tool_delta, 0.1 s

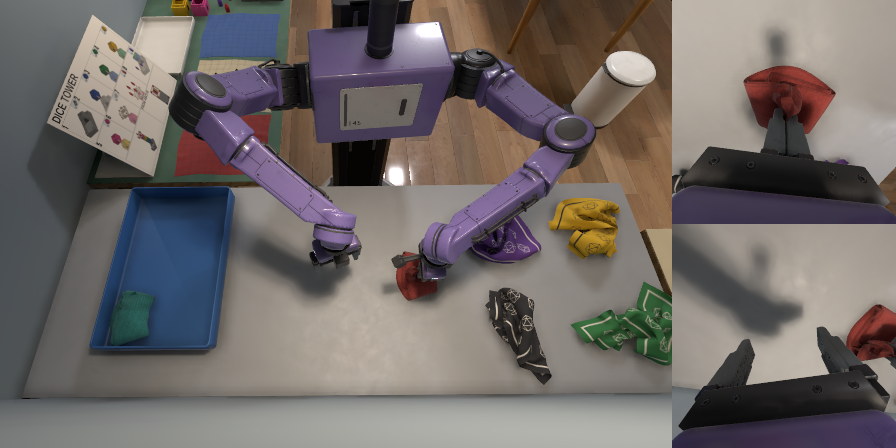R -10 845 288, 0 100 0, 93 0 38, 88. L 220 910 277, 0 100 0, 1 0 100, 6. Base. Camera 1757, -1 91 42, 100 1 0

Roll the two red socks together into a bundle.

R500500500 L500515518500500504498
